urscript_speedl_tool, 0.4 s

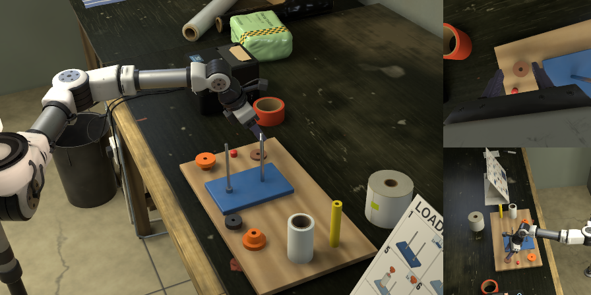R 45 894 1340, 42 89 17, 36 1 -93, 60. Camera 995, -3 57 82, 100 6 0

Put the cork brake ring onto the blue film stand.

speedl(in_tool([-0.022, -0.003, 0.051, 0.02, 0.01, -0.01]), a=5)
rq_move(116)
